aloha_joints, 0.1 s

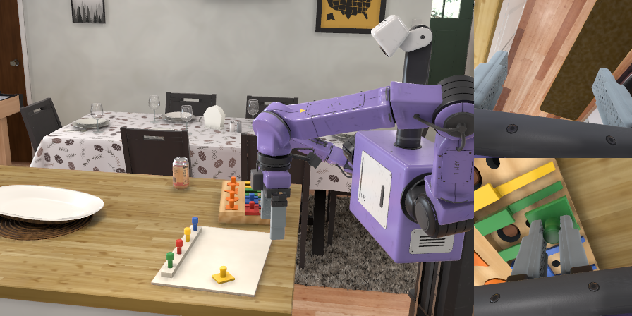R joints 140 127 61 103 -62 -139 -35, 272 -631 81, 0 0 -100, -92 38 0, 18. L joints 169 28 22 108 -4 -89 55, 441 225 304, 0 0 -100, 0 100 0, 94. Torso joints 828. Base. Camera 659 1235 757, -13 -95 -29, -99 13 2
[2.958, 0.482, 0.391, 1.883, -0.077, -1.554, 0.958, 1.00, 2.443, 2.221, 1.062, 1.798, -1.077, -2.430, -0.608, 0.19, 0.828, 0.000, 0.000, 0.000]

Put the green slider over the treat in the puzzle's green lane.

[2.958, 0.482, 0.391, 1.883, -0.077, -1.554, 0.958, 1.00, 2.455, 2.232, 1.047, 1.796, -1.099, -2.419, -0.623, 0.00, 0.828, 0.000, 0.000, 0.000]
